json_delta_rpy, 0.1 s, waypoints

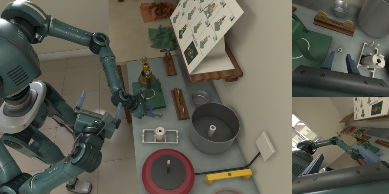R 454 -146 404, -8 98 -16, 91 0 -43, 110. L 587 58 59, 63 22 -74, 32 -95 0, 37. Base. Camera 676 -550 965, -11 61 -79, 99 11 -6

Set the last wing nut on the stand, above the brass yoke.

{"right": {"position": {"x": 0.1, "y": -0.1, "z": -0.5}}, "left": {"position": {"x": 0.2, "y": 0.3, "z": 0.6}, "rotation": {"roll": -0.2, "pitch": -0.2, "yaw": -0.1}}, "base": {"forward": 0.1, "left": -0.1, "turn_left": 0.0}}
